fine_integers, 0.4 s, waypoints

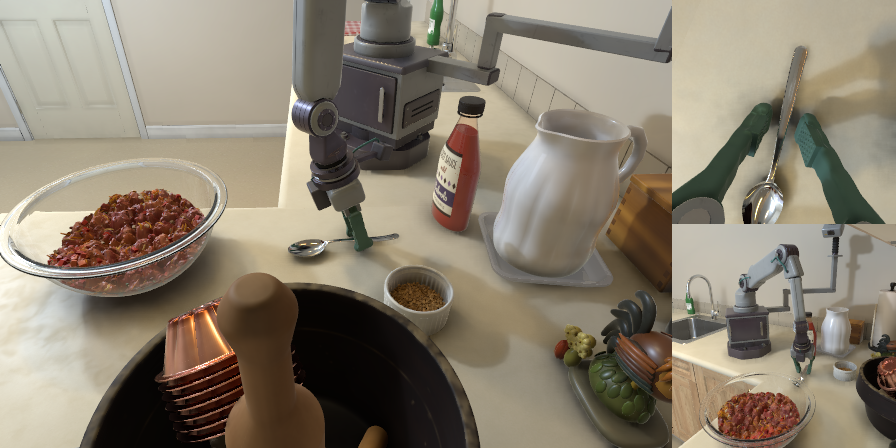R 308 197 21, -27 16 -95, 51 86 0, 24. Camera 732 530 432, -60 -54 -59, -67 74 1
30836,19723,2087,-7475,-27369,-1190,2414

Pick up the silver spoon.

30830,19726,1730,-7489,-27380,-1202,1514
